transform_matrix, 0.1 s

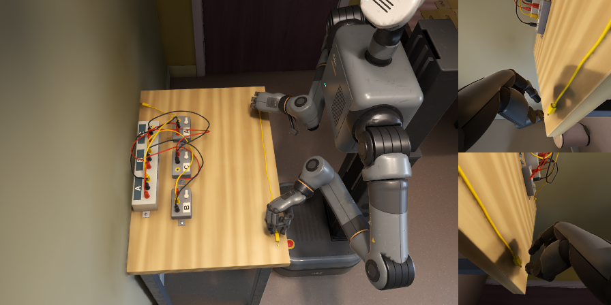R 294 -224 45, 9 -71 -70, 98 -8 21, 7, tips 17 30 123, 25 63 125, 6 44 75, -13 40 66. L 289 281 45, 9 70 -71, -97 -9 -21, 6, tips 17 -30 124, 25 -62 125, 6 -44 75, -13 -40 67. Base. Camera 480 724 1187, -4 -54 -84, -100 6 1
right matrix: 0.200 0.975 0.094 0.294 0.704 -0.076 -0.706 -0.224 -0.682 0.208 -0.701 0.045; gripper: 0.007; thumb: 0.017 0.030 0.123; index: 0.025 0.063 0.125; middle: 0.006 0.044 0.075; ring: -0.013 0.040 0.066
left matrix: 0.212 -0.974 0.086 0.289 -0.708 -0.092 0.700 0.281 -0.674 -0.209 -0.709 0.045; gripper: 0.006; thumb: 0.017 -0.030 0.124; index: 0.025 -0.062 0.125; middle: 0.006 -0.044 0.075; ring: -0.013 -0.040 0.067
base: 0.000 0.000 0.000

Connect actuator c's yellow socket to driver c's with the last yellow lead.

right matrix: 0.194 0.976 0.100 0.293 0.705 -0.068 -0.706 -0.224 -0.682 0.208 -0.701 0.030; ring: -0.014 0.041 0.066
left matrix: 0.218 -0.973 0.080 0.288 -0.706 -0.100 0.701 0.280 -0.674 -0.209 -0.709 0.030; thumb: 0.018 -0.030 0.124; ring: -0.013 -0.040 0.068
